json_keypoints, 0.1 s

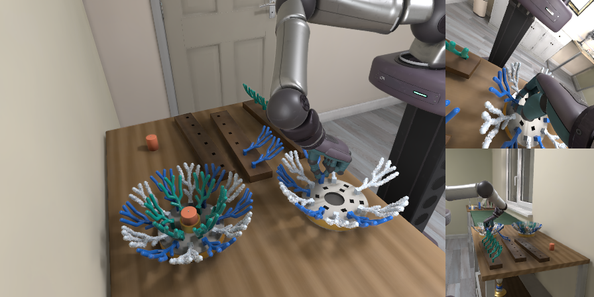R 425 108 56, -3 -5 -100, -99 14 2, 1, tips 15 34 124, 16 55 125, 7 45 63, -10 43 56, -22 42 51. Base. Camera 810 531 508, -25 -78 -57, -94 34 -6
{"arm": {"points": [428.2, 113.3, 175.9, 435.0, 106.3, 55.8, 414.6, 109.2, 56.3], "thumb": [14.8, 34.4, 123.7], "index": [16.1, 55.1, 125.4], "middle": [6.8, 44.8, 63.0], "ring": [-9.8, 42.8, 56.1], "little": [-22.0, 41.9, 50.6]}, "base": [0.0, 0.0, 0.000]}

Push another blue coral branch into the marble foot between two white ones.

{"arm": {"points": [428.1, 114.1, 171.3, 434.7, 107.1, 51.3, 414.9, 109.9, 51.7], "thumb": [17.8, 51.4, 117.7], "index": [19.1, 39.1, 119.4], "ring": [-9.9, 42.6, 56.3], "little": [-21.6, 41.5, 50.8]}, "base": [-0.2, 0.0, 0.000]}
